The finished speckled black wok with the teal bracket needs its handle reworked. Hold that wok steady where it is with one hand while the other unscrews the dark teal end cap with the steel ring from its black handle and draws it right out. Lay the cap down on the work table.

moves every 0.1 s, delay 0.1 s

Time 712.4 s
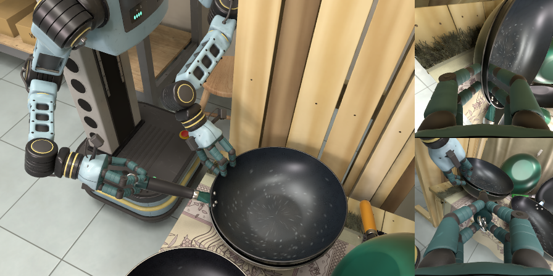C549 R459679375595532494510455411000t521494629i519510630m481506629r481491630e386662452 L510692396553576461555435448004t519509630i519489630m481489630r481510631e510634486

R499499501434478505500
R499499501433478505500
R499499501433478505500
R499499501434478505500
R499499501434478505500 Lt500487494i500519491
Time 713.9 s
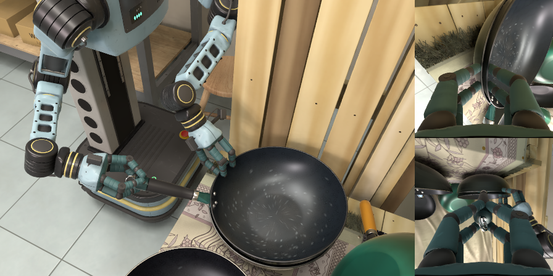C549 R459679375595532495506498600000t521494629i519510630m481506629r481491630e390664453 L510692396553576462555435448004t518509630i519489630m481489630r481510631e510634486

hold
Rt499509496i500481491m500487493r500516492
R499499500501501499500t499500499i500492496m500498498r500506497 Lm500519491r500477487
R499499500503501499500t499489502i500505500m500510502r500493501
R499499501506502499500t498486501i500510500m500514502r500488501
R499499501513504499500t498485502i500511501m500515502r500487501
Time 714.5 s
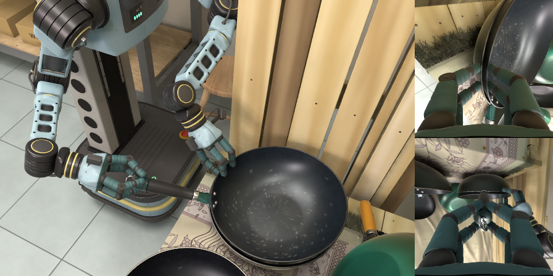C549 R459679375595532495506499600004t521492629i519512630m481508629r481490630e390664453 L510692396553576462555435448004t518509630i519489630m481489630r481510631e510634486

R499499501522508498500t498487501i500508501r500488501
R498499500537513497500t498490501i500503500m500504500r500490501
R498500500552518496500t497493501r500490501
R499499501561521495500t498501500m500499500r500499500e500499499
R500499501565522495500t499504500r500503500
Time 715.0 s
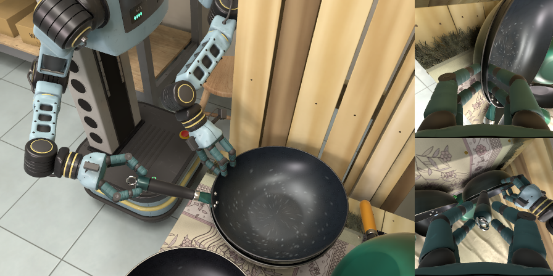C549 R459679375595532495521453586030t519474631i519521631m481521631r481475631e389664453 L510692396553576462555435448004t518509630i519488630m481489630r481510631e510634486

R500499501565522495500t500505500
R500499501566522495500r500503500
R500499501566522495500
R500499501566522495500
R499499501566522495500
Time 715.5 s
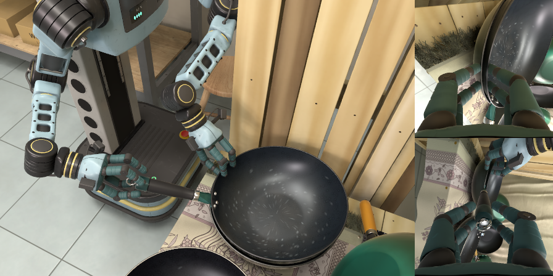C549 R459679375595532494532406513025t518479631i519521631m481521631r481479631e388663453 L510692396553576462555435448004t518509630i519488630m481489630r481510631e510634486

R499499501566522495500
R499499501566522495500
R500499501566522495500
R500499501566522495500
R500499501566522495500e498499500
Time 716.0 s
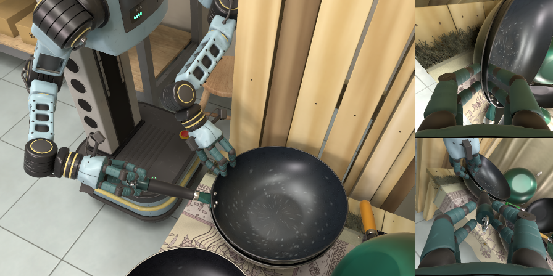C549 R459679375595532495514445417025t518480631i519521631m481521631r481479631e386662452 L510692396553576462555435448004t518509630i519488630m481489630r481510631e510634486

R499499502566523495500
R499499501566523495500
R499499501566522495500
R500500501566522495500
R500500501566522495500
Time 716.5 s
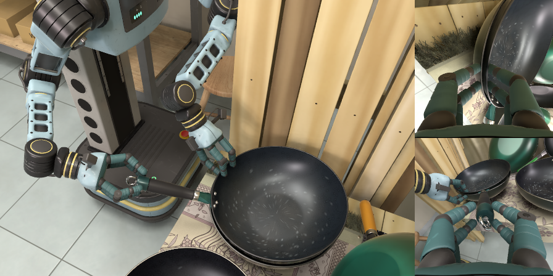C549 R459679375595532495483537409025t518480631i519521631m481521631r481479631e385661451 L510692396553576462555435448004t518509630i519488630m481489630r481510631e510634486

R500499501566522495500
R499498501565522495500
R499499501566523495500
R499499501566522495500
R500499502566522495500
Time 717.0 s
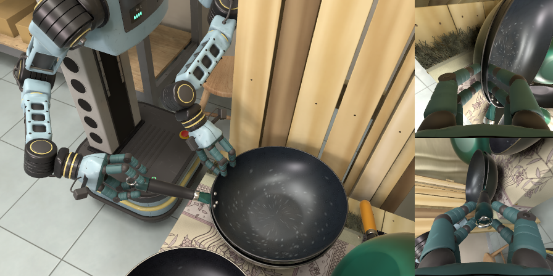C549 R459679375595531495468592475025t518480631i519521631m481521631r481479631e382659450 L510692396553576462555435448004t518509630i519488630m481489630r481510631e510634486

R500499501566522495500
R500499501566522496500
R499499501566522496500e493496497
R499499501562521496500
R500499501545515497500 Lr500477486
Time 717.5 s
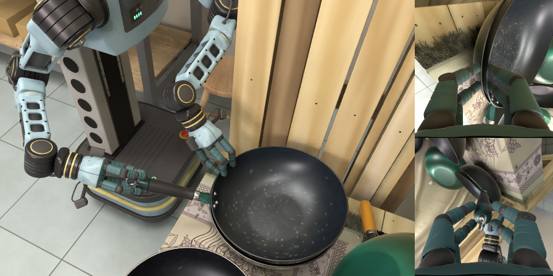C549 R459679375595532495483563576025t518480631i519521631m481521631r481479631e378657449 L510692396553576462555435448004t518509630i519488630m481489630r481510631e510634486

R500499501
R500499501509503499500
R499499501
hold
hold
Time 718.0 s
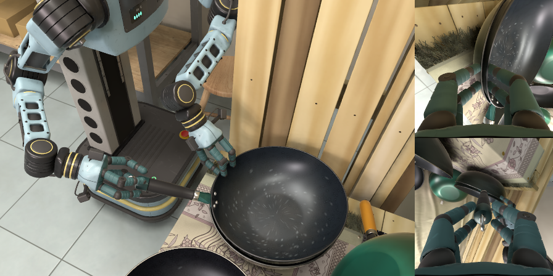C549 R459679375595532495493538592025t518480631i519521631m481521631r481479631e377656448 L510692396553576462555435448004t518509630i519488630m481489630r481510631e510634486

hold
Rt500505500i500496500m500495500r500505500
R500498500499499500500
Rt500505500m500495500
R500498499498499500500t500505500i500496500m500495500r500505500
R500499500496498500500t500505500i500496500m500495500r500505500
R500499501493497501500t501500500i500496500m500495500
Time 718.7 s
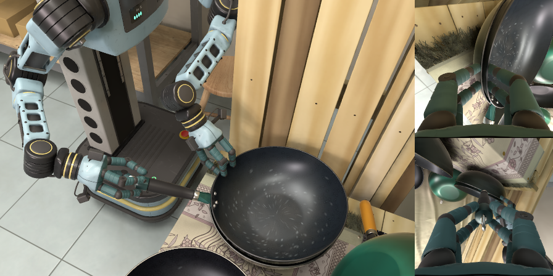C549 R459679375595532495492538592017t518484631i519517631m481516631r481484631e377657448 L510692396553576462555435448004t518509630i519488630m481489630r481510631e510634486

R500499501486495501500i500496500m500501500r500505500
R500499501477492501500i500501500m500501500r500505500
R500499501462487502500t500505499i500497499m500496499r500504499
R499499501448483503500t500508497i500491496m500489496r500509496
R499499501439480504500t500511496i500484494m500484493r500513493
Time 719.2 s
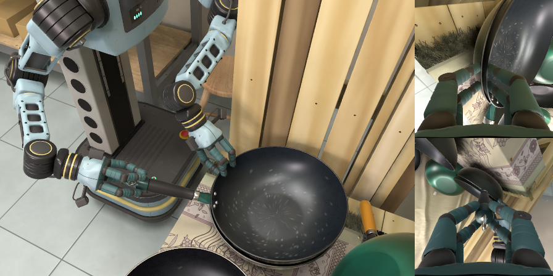C549 R459679375595532496483560578014t519486631i519516631m481514631r481489632e378657448 L510692396553576462555435448004t518509630i519488630m481489630r481510631e510634486

R499499501436479504500
R499499501435478504500t499508497
R499499501434478504500
R499499501434478504500
R499499501434478504500
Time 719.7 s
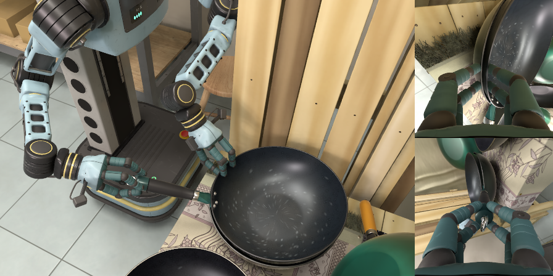C549 R459679375595532496468595495006t519490630i519512630m481509630r481491630e381659449 L510692396553576462555435448004t518509630i519488630m481489630r481510631e510634486

R499499501434477504500 Li499519491m499519491r499476485
R499499501434477504500
R499499501434478504500
R499498501434478504500
R499498501434478504500
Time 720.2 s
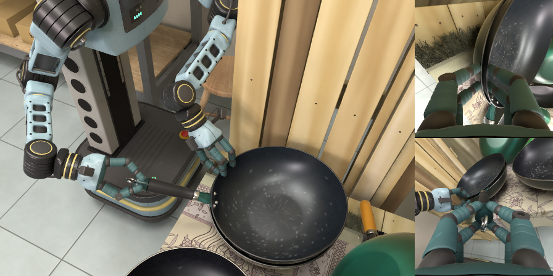C549 R459679375595532496481546413006t519490630i519512630m481509630r481491630e384661450 L510692396553576462555435448004t518509630i519488630m481489630r481510630e510634486

R499498501434477504500
R499499501434477504500 L499498501
R499499501434478504500
R499499501434478504500
R499499501434478504500
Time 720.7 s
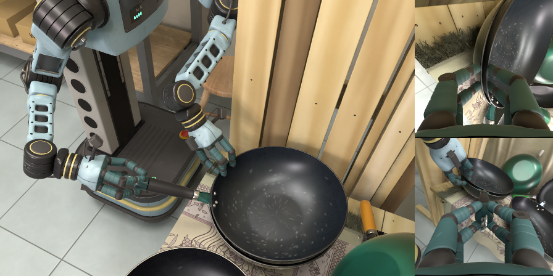C549 R459679375595532496511455412006t519490630i519512630m481509630r481491630e386662451 L510692396553576462555435448004t518509630i519488630m481489630r481510630e510634486

R499499501434478504500
R499499501434478504500
R500498501434478504500
R500498501433478504500
R500499501433478504500
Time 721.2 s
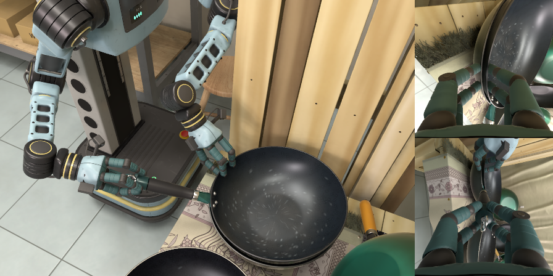C549 R459679375595532496531405491006t519490630i519512630m481509630r481491630e388663451 L510692396553576462555435448004t518509630i519488630m481489630r481510630e510634486

R500499501434478504500
R499499501434478505500
R499499501434478505500
R499499501434478504500
R500499501437479504500
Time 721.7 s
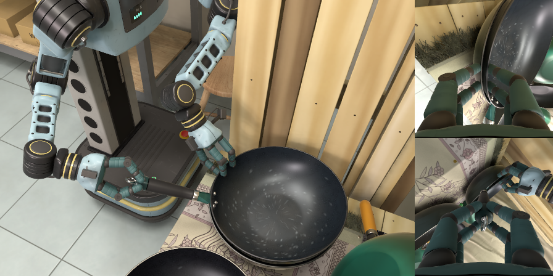C549 R459679375595532496523444580006t519490630i519512630m481509630r481491630e389664451 L510692396553576461555435448004t518509630i519488630m481489630r481510630e510634486

R500499501455485502500
R500499501475492501500
hold
hold
hold
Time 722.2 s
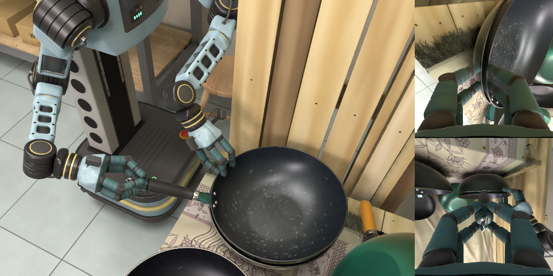C549 R459679375595532496505498600006t519490630i519512630m481509630r481491630e390664452 L510692396553576462555435448004t518509630i519488630m481489630r481510630e510634486

hold
Rt499506498i500490496m500490496r500509496
Rt499499499i500497498m500499498r500501498
R499499501502501500500t499492501i500505501m500508501r500492501
R499499501505502500500t499490501i500508501m500511501r500489501
R499499501512504499500t500490501i500509501m500512501r500489501e503501500
R500499501522507498500i500508501m500509501r500492501
R500499501537512497500t500499500i500503500m500503500r500497500
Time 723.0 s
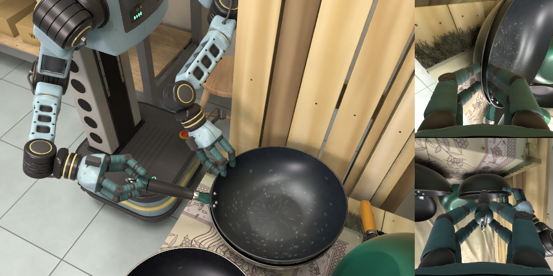C549 R459679375595532495507493600021t518480631i519518631m481518631r481482631e390664452 L510692396553576462555435448004t518509630i519488630m481489630r481510630e510634486

R500499501551517497500
R499499501561520496500i500499500m500499500r500501500
R499499501564522496500
R499499501566522496500
R500499501566522496500
